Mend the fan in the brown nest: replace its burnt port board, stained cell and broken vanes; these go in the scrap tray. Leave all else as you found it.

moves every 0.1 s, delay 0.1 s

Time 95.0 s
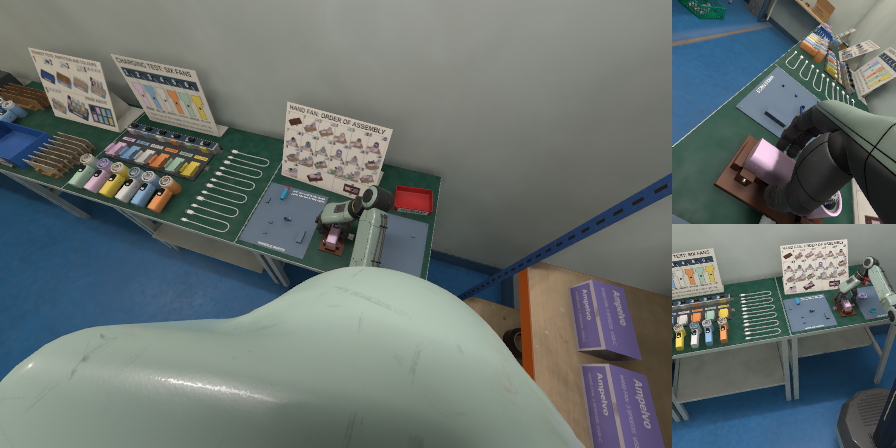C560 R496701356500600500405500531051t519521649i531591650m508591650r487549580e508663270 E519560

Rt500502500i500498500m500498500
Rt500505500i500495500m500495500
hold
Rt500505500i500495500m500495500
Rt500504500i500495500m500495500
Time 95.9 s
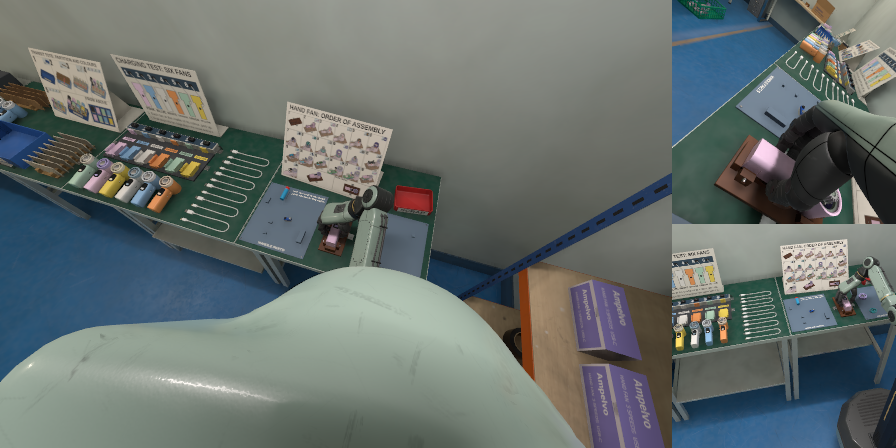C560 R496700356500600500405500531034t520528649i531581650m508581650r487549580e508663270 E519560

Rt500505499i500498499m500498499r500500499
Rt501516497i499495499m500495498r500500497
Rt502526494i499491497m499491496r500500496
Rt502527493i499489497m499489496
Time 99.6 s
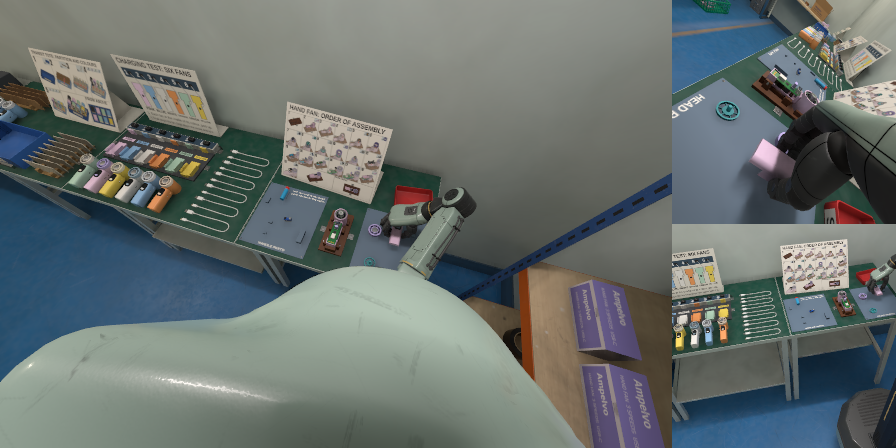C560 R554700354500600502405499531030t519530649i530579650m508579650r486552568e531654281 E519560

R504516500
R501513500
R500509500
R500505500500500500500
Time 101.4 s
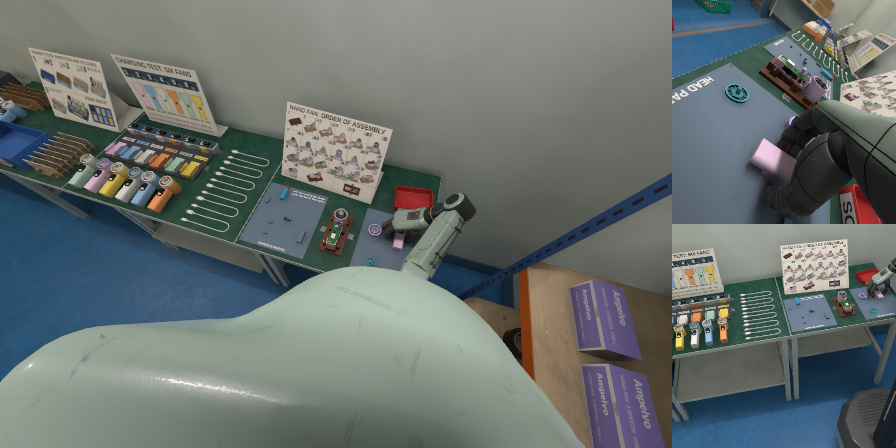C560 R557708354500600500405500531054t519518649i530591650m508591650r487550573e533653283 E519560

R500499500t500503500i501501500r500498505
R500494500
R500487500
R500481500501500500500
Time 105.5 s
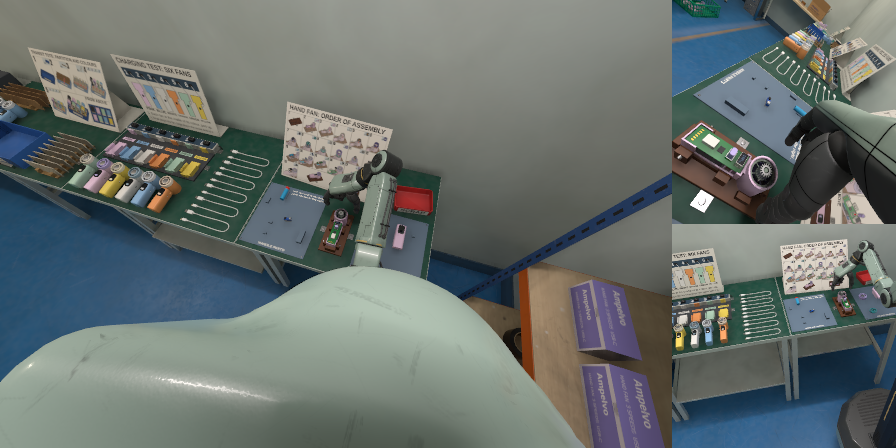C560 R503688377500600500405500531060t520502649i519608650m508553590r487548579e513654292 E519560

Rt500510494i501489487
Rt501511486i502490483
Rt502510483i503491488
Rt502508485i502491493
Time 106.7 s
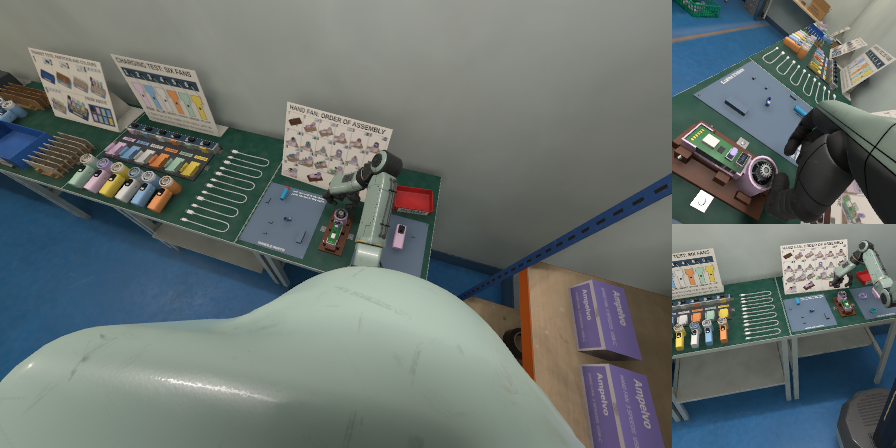C560 R503688377500600500405500531016t522529629i523578630m508552589r487548579e513654292 E519560

Rt501501500i500501500m500500501r500500501
R500503498t501506498i501495498m500500497r500501497
R499509495t500502500i500501500m500501500r500501500
R498514494i499503501m500500501r500500501
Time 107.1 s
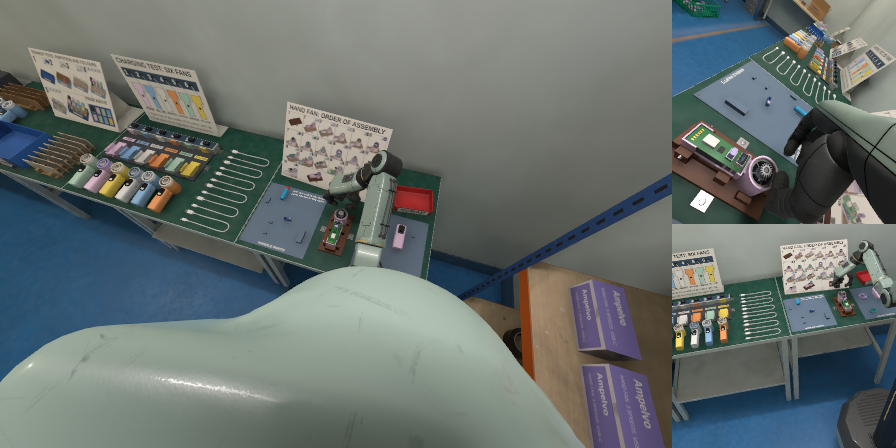C560 R503689376500600500405500531013t523532628i524577629m508552589r487549579e513654291 E519560

R499516496
R499515498
R500511500
R500506500
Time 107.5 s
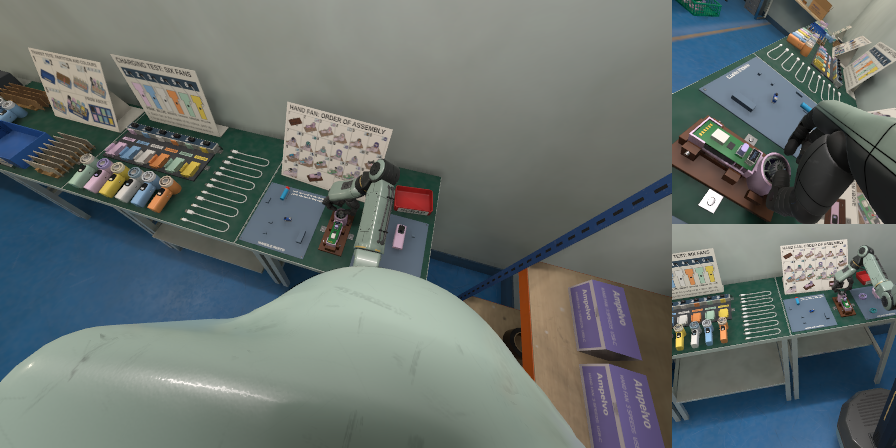C560 R502696375500600500405500531013t523534629i523579630m508552590r487549580e513655288 E519560

hold
hold
Rt499502500i500498500
Rt500505500i501495500
hold
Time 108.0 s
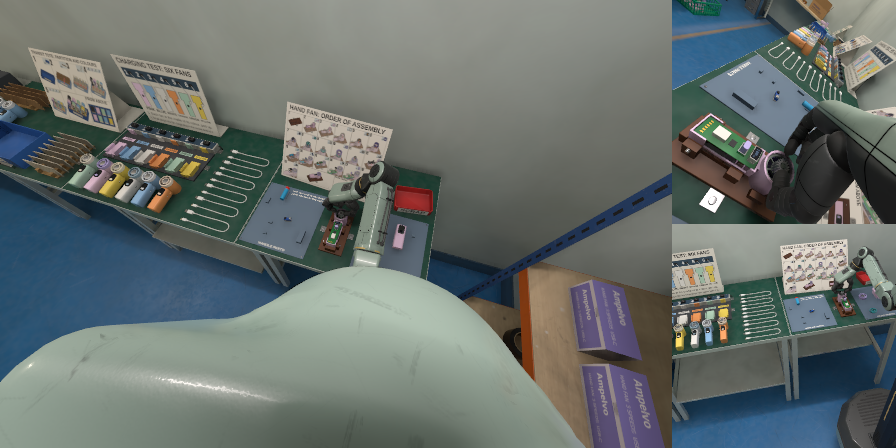C560 R502697375500600500405500531013t522534629i523579630m508552590r487549580e513656288 E519560

R500500500t500503500i500495500
Ri500495500
Rt500499500i501495500
Rt500496500i501495500
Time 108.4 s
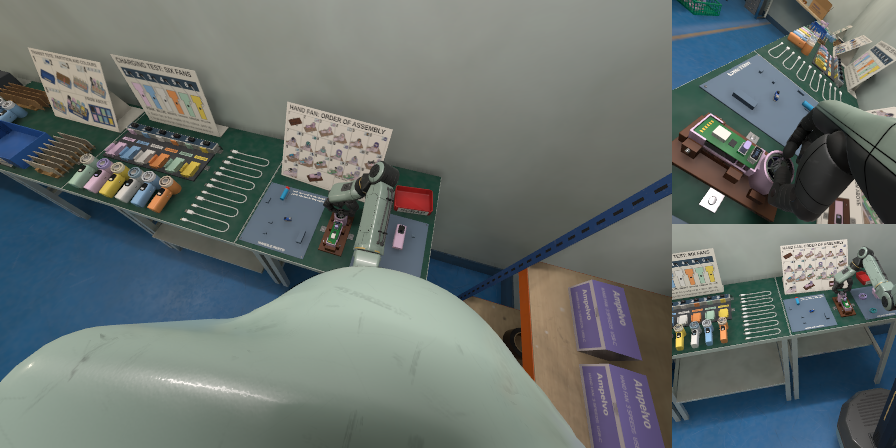C560 R502697375500600500405500531005t522538629i524573631m508552590r487549580e513656288 E519560

Rt500499499i500499499
Rt500503499i500499499m500500498r500500498
Rt500507498i500496498m500499496r500500496
Ri501495498
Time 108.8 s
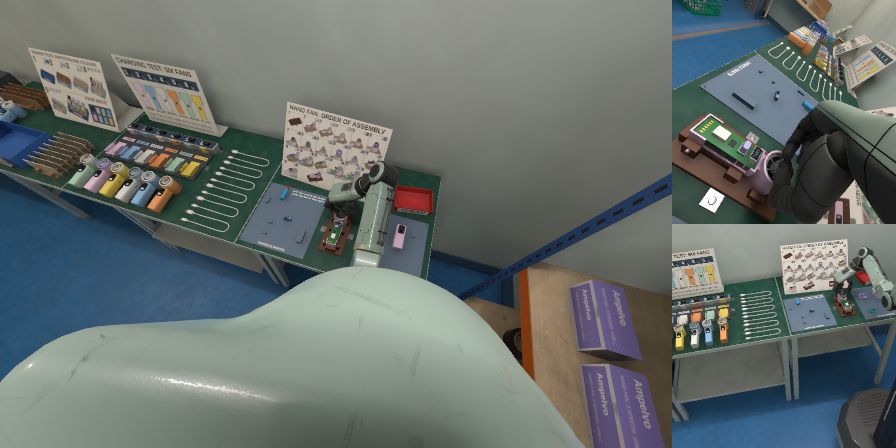C560 R502697375500600500405500531006t522537628i524570630m508552589r487549580e513656288 E519560

R500498500i501494497m500500496r500500496
R500496500t501507498m500500496r500500497
R500494500i501494497m500500496r500500497
R500493500m500500496r500501497
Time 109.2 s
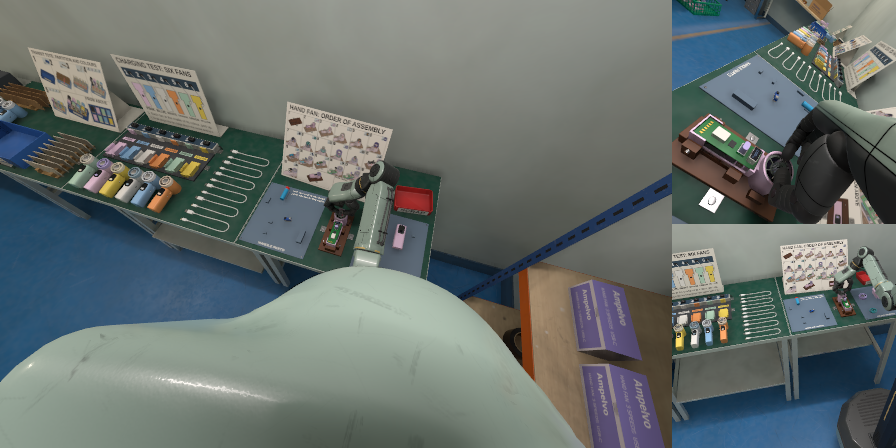C560 R502696375500600500405500531005t522537629i524570630m508552584r487549575e513656288 E519560

R500490500
R500488500m500500496r500501497
R500492500
Rt500507497m500501497r500501497
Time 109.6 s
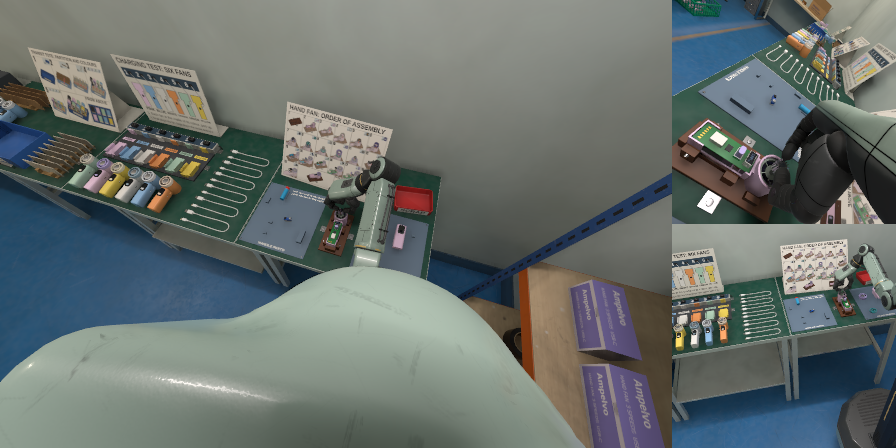C560 R502692375500600500405500531005t522537629i524570631m508552580r487550571e513655289 E519560

hold
hold
R508499501m500501499r500501498
R519498503
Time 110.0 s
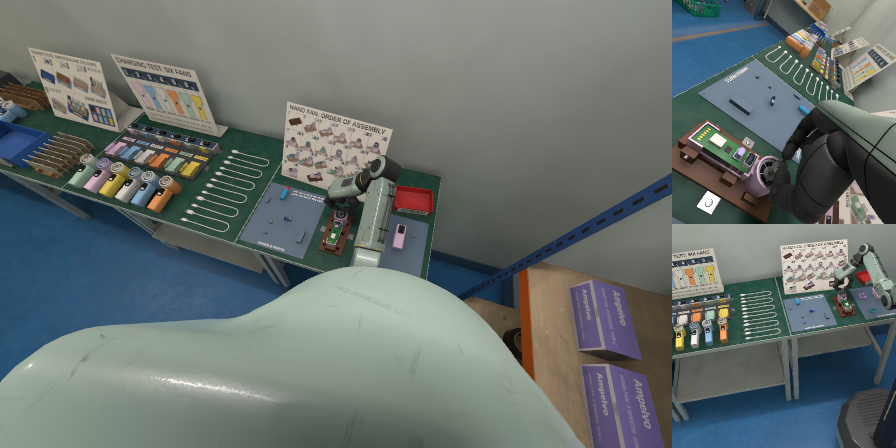C560 R502691375500600500405500531005t522538629i524570631m508553577r487551569e513655289 E519560

R531497505499500501500
R540497506
R543498506
R540501505
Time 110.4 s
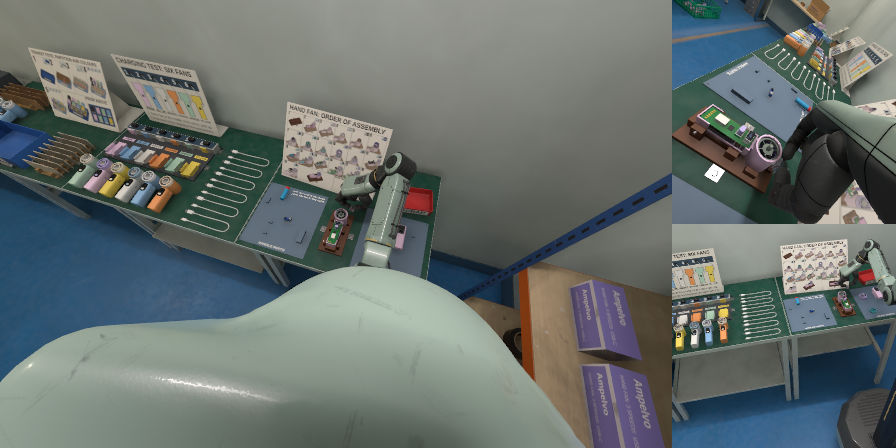C560 R515690376499600499405499531005t522538629i524570631m508554576r487551567e519652293 E519560

R532510504
R525519503
R517528503
R510534502
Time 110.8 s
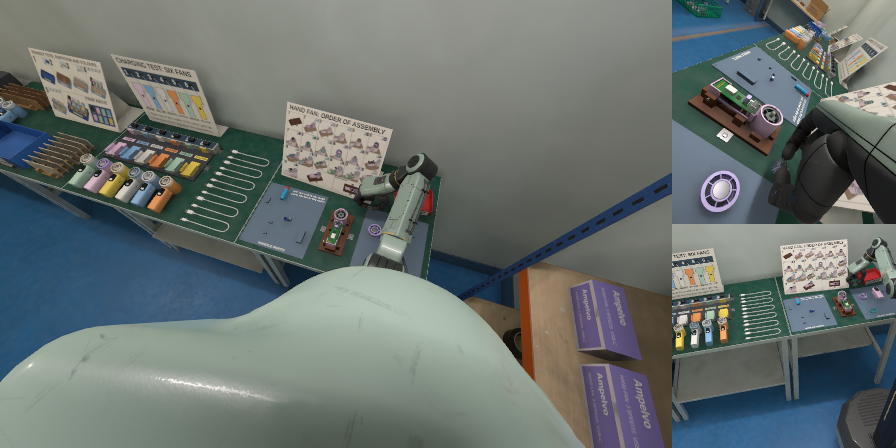C560 R530695378499600499405499531005t522538629i524570631m508554576r487551567e526648297 E519560

R505531500
R502524500
R500516500
R500509500500500500500
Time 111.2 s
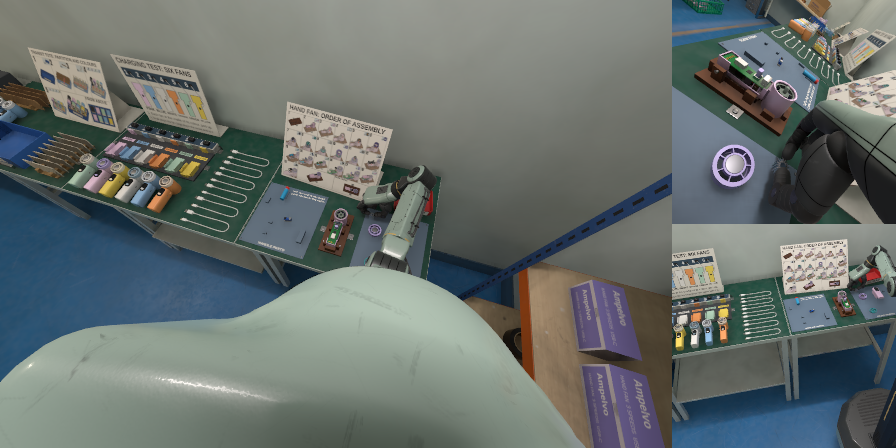C560 R533708379499600499405499531005t522538629i524570631m508554576r487551567e527647298 E519560

R500504500
hold
hold
Rt500503499i500497499
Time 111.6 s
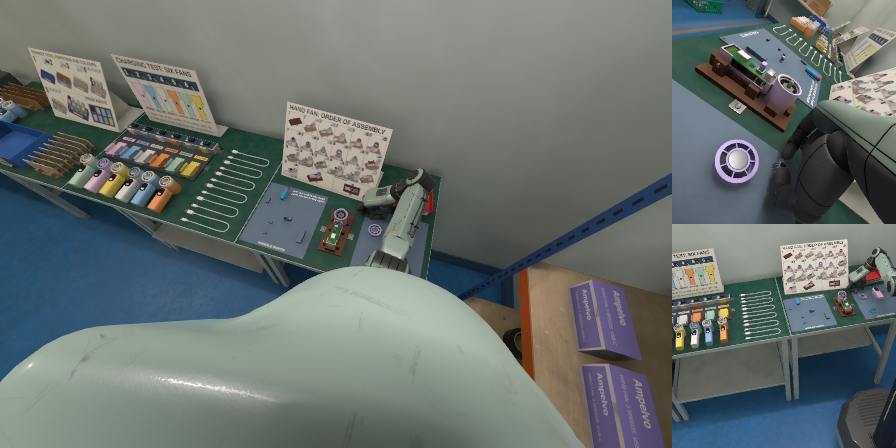C560 R533711379499600499405499531005t522538629i524571631m508554576r487551567e527647298 E519560

Rt501500500i500499500
Rt500499500i500501500
hold
Rt500498500i500502500
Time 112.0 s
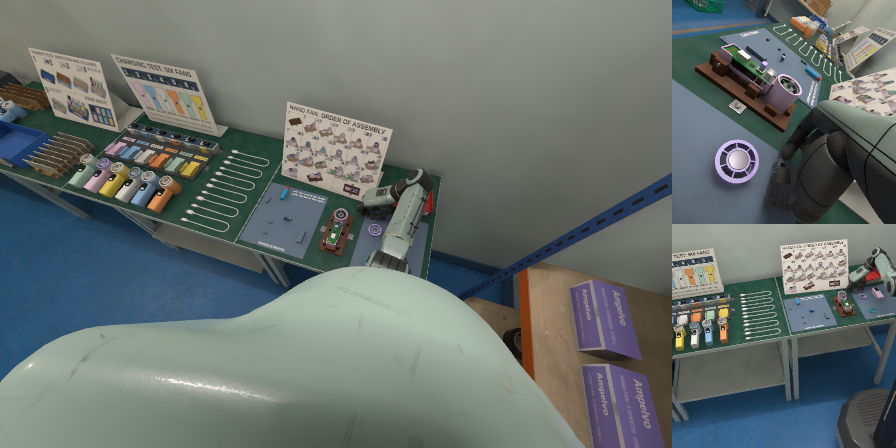C560 R533711379499600499405500531006t522537629i524571631m508554576r487551567e527647298 E519560

Rt500498500i500502500
Rt500495500i499506500m500500501r500499501
Ri499507500m500499506r500498506
Rt500498500m500498509
Rm500498509r500499506
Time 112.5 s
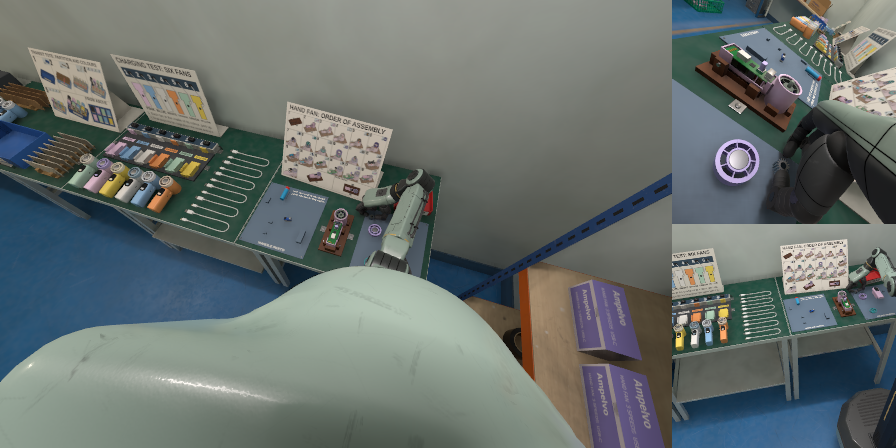C560 R533711379499600499405499531013t522533629i523577631m508553578r487550568e527647298 E519560

R500497500t500501500m500500507r500499507
R500491500r500499506
R498487499m500501503r500499505
R494485497r500500502
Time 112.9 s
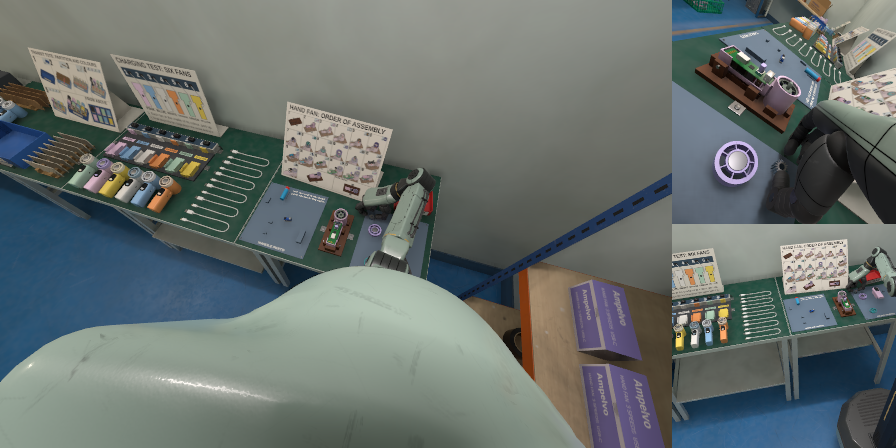C560 R533709379499600499405499531014t522533629i523579631m508552588r487548577e527647298 E519560

R487483492
R480481487
R473480483500501500500
R467480479500501500500
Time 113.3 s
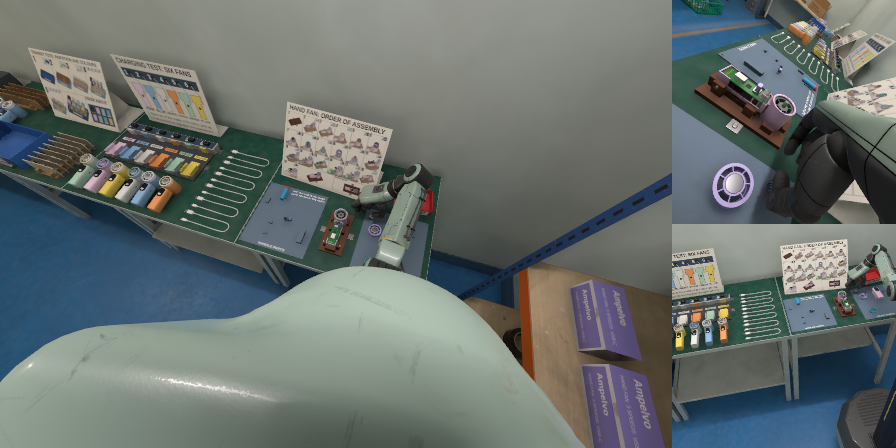C560 R528701375499600499405500531014t522533629i523579631m508553589r487548579e524651293 E519560

R463483476500501500500
R460488475500501500500
R461494476
R463499477499501501500
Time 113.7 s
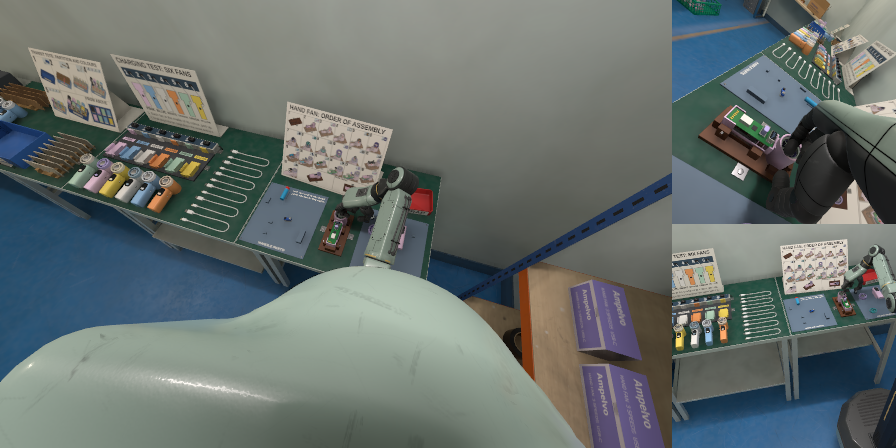C560 R512693366500600500406500533014t522533629i523579631m508553589r487548579e515658282 E519560

R469502480
R478502486
R487501493500500500500
R495501497
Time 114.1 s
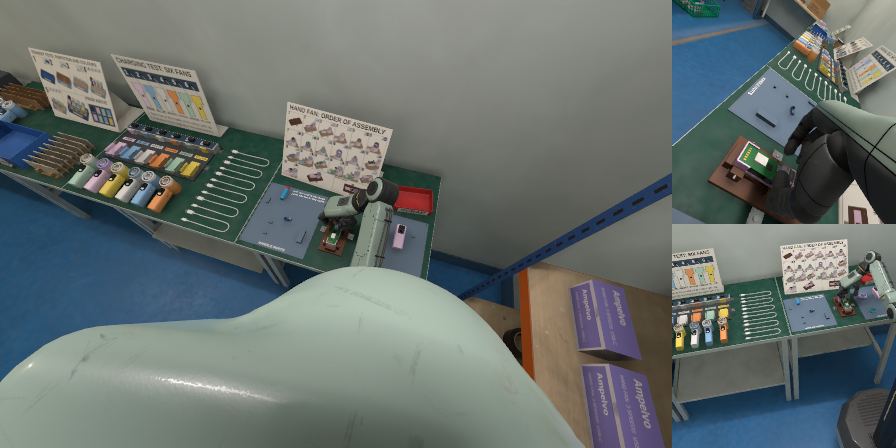C560 R498693357500600500406500534014t522533629i523579631m508553589r487548579e509662272 E519560

R498501499
hold
hold
hold
R499506496t500504500i500496500
